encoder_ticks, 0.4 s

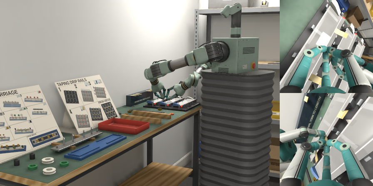R joints 79 18 -119 110 34 -87 -46, 563 -15 43, 79 18 -59, -57 -15 -81, 2, tips 0 -10 147, 7 5 146, -7 5 146. L joints 70 18 -84 62 -95 67 -82, 604 -7 40, 2 -60 -80, -11 -80 59, 0, tips 0 9 147, 9 -1 147, -4 -5 146. Torso joints 437. Base. Camera -1115 2051 505, 68 -72 -16, -73 -69 0
2944,2253,692,3295,2434,1064,1527,2,0,-10,147,7,5,146,-7,5,146,2848,2257,1097,2753,968,2806,1117,0,0,9,147,9,-1,147,-4,-5,146,437,0,0,2048

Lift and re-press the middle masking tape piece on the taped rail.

2942,2262,695,3326,2442,1033,1539,21,0,-17,147,19,11,146,-14,8,146,2848,2257,1097,2754,968,2806,1118,0,0,6,145,4,2,144,0,-4,144,437,0,0,2048
